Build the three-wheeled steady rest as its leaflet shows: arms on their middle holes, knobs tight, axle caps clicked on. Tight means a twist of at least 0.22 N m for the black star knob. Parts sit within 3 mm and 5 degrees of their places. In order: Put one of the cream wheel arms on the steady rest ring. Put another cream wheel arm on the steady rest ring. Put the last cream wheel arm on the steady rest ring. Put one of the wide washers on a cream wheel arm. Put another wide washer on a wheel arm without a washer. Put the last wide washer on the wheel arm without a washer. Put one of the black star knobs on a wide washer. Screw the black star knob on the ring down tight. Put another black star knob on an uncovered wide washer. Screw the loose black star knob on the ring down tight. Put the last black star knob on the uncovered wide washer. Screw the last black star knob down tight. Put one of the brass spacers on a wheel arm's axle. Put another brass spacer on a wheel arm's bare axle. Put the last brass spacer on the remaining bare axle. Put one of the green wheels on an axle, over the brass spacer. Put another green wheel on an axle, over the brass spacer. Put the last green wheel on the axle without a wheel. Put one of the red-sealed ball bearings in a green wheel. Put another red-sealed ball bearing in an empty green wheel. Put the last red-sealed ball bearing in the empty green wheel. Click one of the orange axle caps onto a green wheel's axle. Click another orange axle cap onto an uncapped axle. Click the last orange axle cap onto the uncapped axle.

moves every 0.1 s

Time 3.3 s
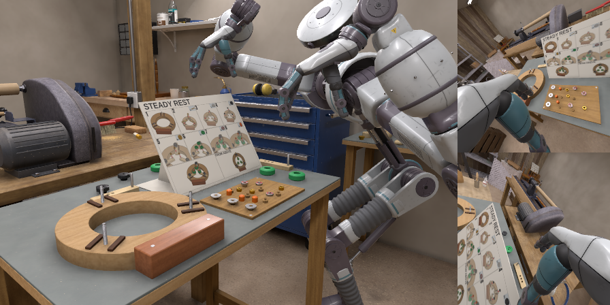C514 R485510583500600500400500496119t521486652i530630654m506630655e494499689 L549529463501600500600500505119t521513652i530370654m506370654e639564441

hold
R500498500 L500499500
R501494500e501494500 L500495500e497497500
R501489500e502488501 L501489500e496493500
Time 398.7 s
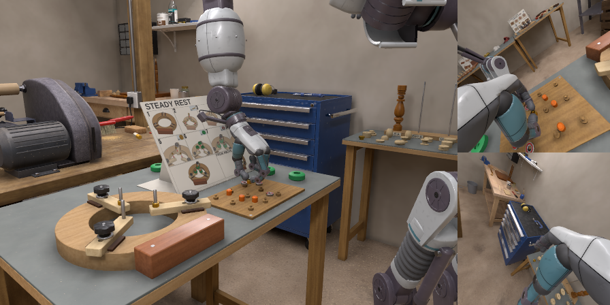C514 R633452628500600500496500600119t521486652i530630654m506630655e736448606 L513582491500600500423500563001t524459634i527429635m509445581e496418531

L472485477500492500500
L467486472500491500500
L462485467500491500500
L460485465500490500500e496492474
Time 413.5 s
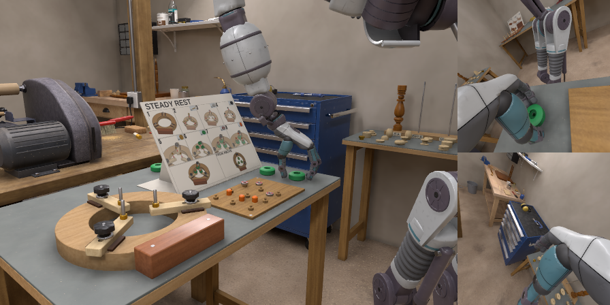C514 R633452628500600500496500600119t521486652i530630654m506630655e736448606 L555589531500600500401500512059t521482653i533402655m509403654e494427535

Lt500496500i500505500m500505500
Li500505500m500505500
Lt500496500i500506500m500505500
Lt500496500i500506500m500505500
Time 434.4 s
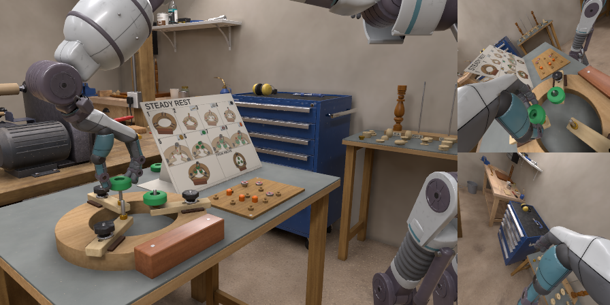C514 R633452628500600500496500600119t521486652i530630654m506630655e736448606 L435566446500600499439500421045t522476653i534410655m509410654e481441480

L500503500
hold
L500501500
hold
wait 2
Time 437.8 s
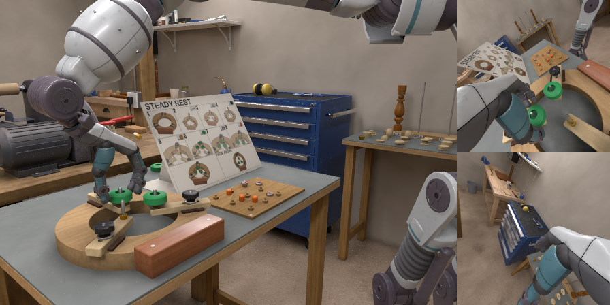C514 R632452628500600500496500600119t521486652i530630654m506630655e736448606 L435573446500600499439500421060t522482653i534402655m509402655e480446480

L500485500
L500478500t499503500i500497500m500497500
L500472501t499505500i500495500m500495500
L500464502
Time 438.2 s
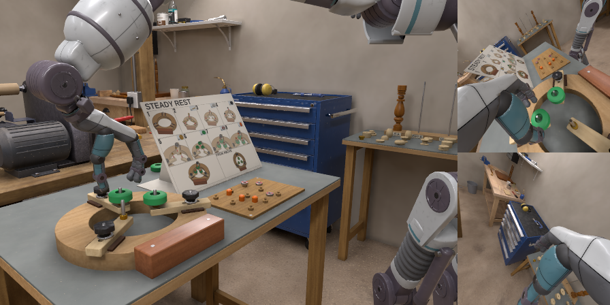C514 R632452628500600500496500600119t521486652i530630654m506630655e736448606 L435564446500600499439499420064t521484653i534399655m509399654e481439481

L501458504t500503500
L502453507500501499500
L503450512500502499500
L504449518501503499500e513461516
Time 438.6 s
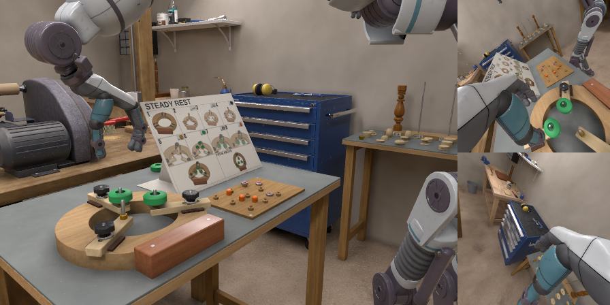C514 R633452628500600500496500600119t521486652i530630654m506630655e736448606 L436545449500600499438499421069t521487653i534397655m509397654e485424484

L505451524501503499500
L506455530500504499500
L506460536500505499500
L506465542500506500500
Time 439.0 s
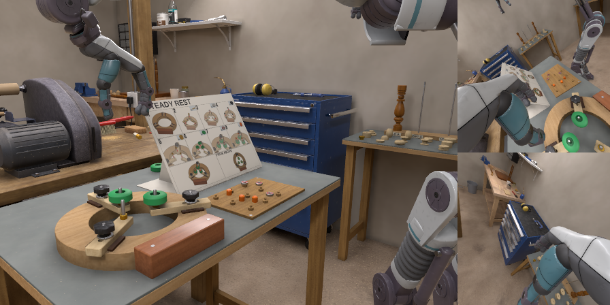C514 R633452628500600500496500600119t521486652i530630654m506630655e736448606 L438525461500600500434499425069t521487653i534397655m509397654e492407492

L506471547500507499500
L506477550500507499500e516478525
L505483552501507499500e514483525
L504488554501507499500
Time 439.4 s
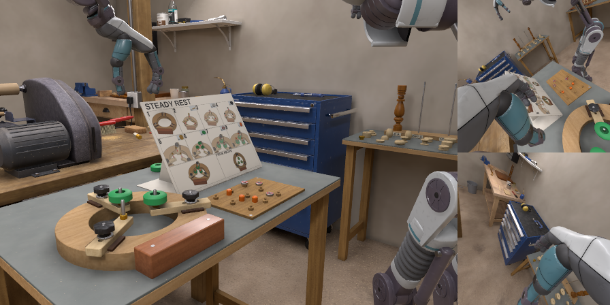C514 R633452628500600500496500600119t521486652i530630654m506630655e736448606 L441515482499600499427499432069t521487653i534397655m509397654e500396503

L503492554500507499500
L502496554500506500500
L500498555501506500500e507498521
L498500556501506500500e504502521
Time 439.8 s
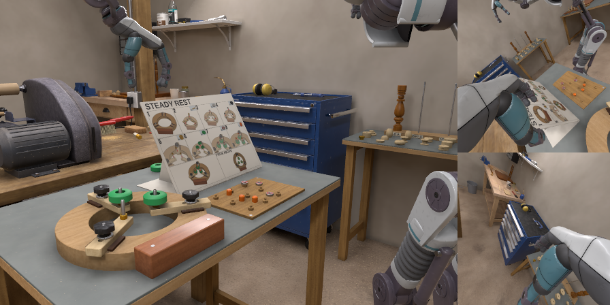C514 R633452628500600500496500600119t521486652i530630654m506630655e736448606 L442513505500600499420499439069t521487653i534397655m509397654e504393512

L497502556501505500500e502505520
L496503555501504500500e501506518
L494503554501504500500e499509518
L493506553e497512517
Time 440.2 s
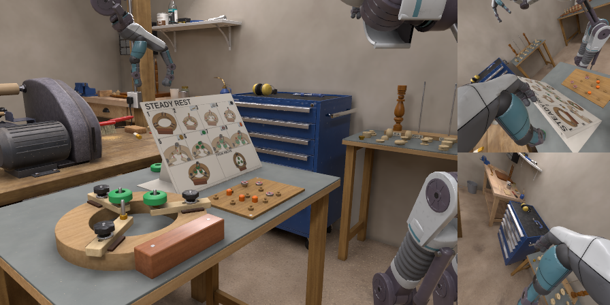C514 R633452628500600500496500600119t521486652i530630654m506630655e736448606 L440514528500600499416499445069t521487653i534397655m509397654e505396521

L492512552e493517516
L491524546e490523513
L491535538501500500500e485530510
L492546528e484534508
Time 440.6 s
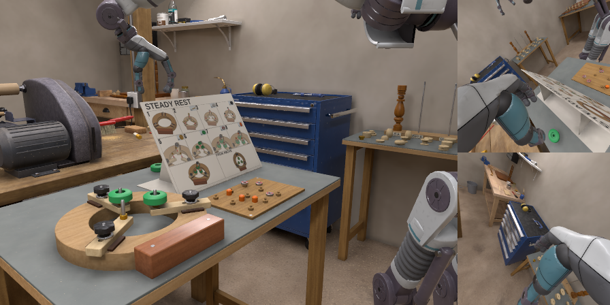C514 R633452628500600500496500600119t521486652i530630654m506630655e736448606 L437523548500600499416500446069t521487653i534397655m509397654e501406527

L494551520e483536505
L496553513e483536501
L497555509e484537499
L498555507e484538497
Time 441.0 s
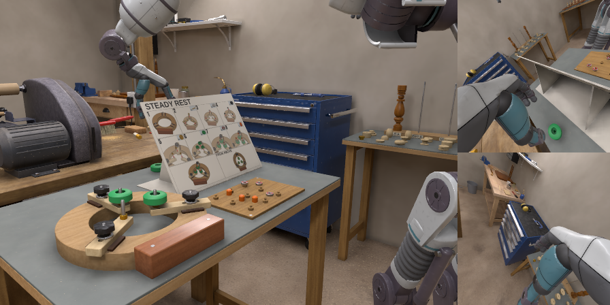C514 R632452628500600501496499600119t521486652i530630654m506630655e736448606 L435545555501600499416500446069t521487653i534397655m509397654e494422529

L498556504e486539497
L498553502e487539497
L499548501e489535496
L500543499
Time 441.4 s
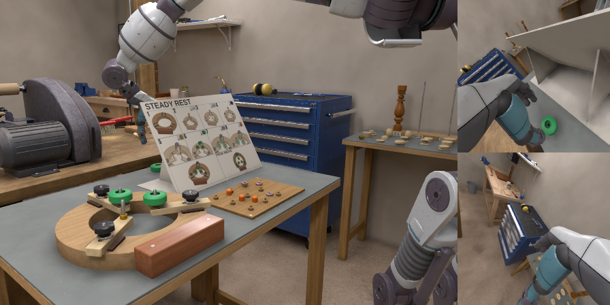C514 R632452628500600500496500600119t521486652i530630654m506630655e736448606 L435567557501600499416500446069t521487653i534397655m509397654e489438528

L500534500
L500524500
L500516499
L500510499
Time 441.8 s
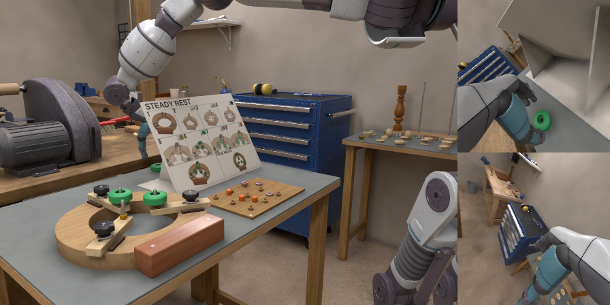C514 R632452628500600500496500600119t521486652i530630654m506630655e736448606 L435578557500600500416500446069t521487653i534397655m509397654e486448527

L500506500
L500503500
L500501501
hold
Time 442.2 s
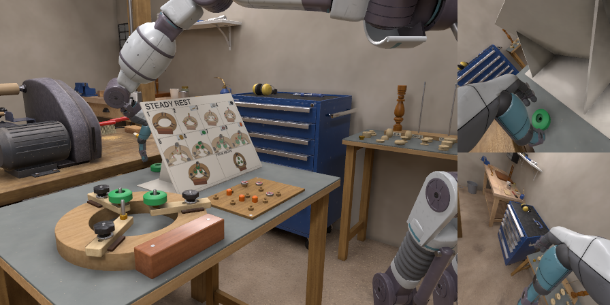C514 R633452628500600500496500600119t521486652i530630654m506630655e736448606 L435580557500600500416500446069t521487653i534397655m509397654e486449526

hold
L500500500
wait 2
L500505500
L501511499
L501514499
L500513500
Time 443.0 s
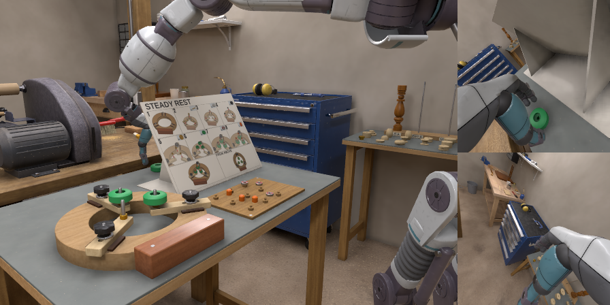C514 R633452628500600500496500600119t521486652i530630654m506630655e736448606 L435583556500600500416500446069t521487653i534397655m509397654e486452526

L500512499
L500510499
L500508500
L500506500
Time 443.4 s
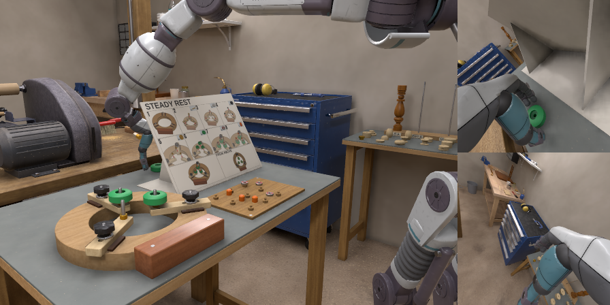C514 R633452628500600500496500600119t521486652i530630654m506630655e736448606 L435588556500600500416500446069t521487653i534397655m509397654e485456526

hold
L500501500
Lt500498500i500501500m500502500
L500501500t500494500i500505500m500505500
Le501501503
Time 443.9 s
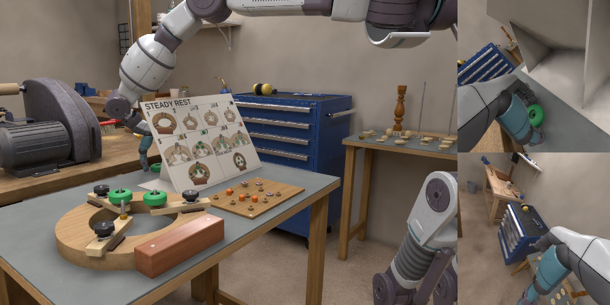C514 R633452628500600500496500600119t521486652i530630654m506630655e736448606 L435589556500600500416500446066t521485653i534398655m509399655e485457525

Li500505500m500505500
Lt500496500i500505500m500505500
Li500506500m500505500
Lt500496500i500506500m500505500
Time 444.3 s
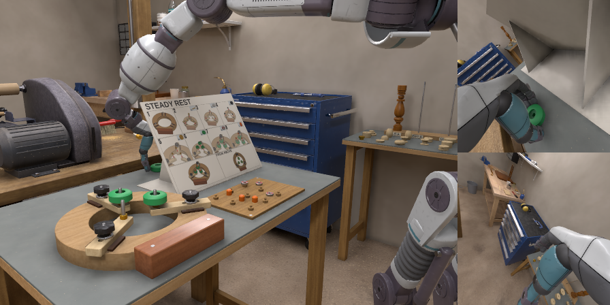C514 R633452628500600500496500600119t521486652i530630654m506630655e736448606 L435589556500600500416500446056t522480653i534404655m509404655e485457526

Lt500496500i500506500m500505500
Lt500496500i500506500m500505500
Lt500501500i500502500m501500500
Lt500494499i499503499m500502499
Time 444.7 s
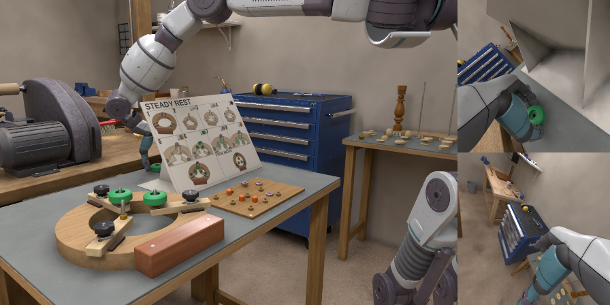C514 R633452628500600500496500600119t521486652i530630654m506630655e736448606 L435589556500600500416500446049t521479654i534410655m509409655e485457526

Lt501486497i499506498m500505498
Lt501481497i499508498m499508498
hold
Lt501482497i499510498m500509498
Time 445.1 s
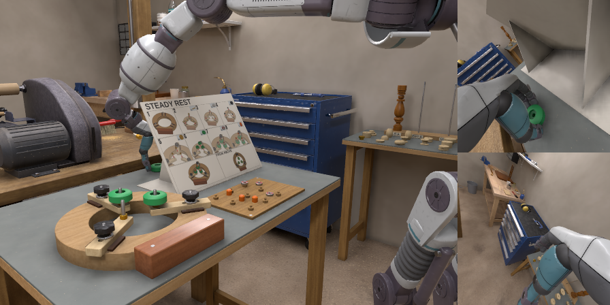C514 R633452628500600500496500600119t521486652i530630654m506630655e736448606 L435589556500600500416500446046t521476653i534410654m509409654e485457526

Lt502483497
hold
L500499500
L500498500
L500497500
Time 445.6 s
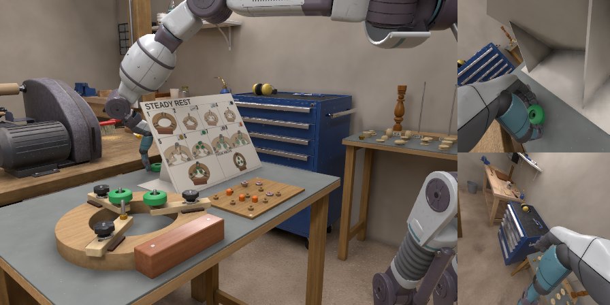C514 R633452628500600500496500600119t521486652i530630654m506630655e736448606 L435589556500600500416500446046t521476653i534411654m509409654e485457526

L500494500
L500492500
L500488500
L500484499
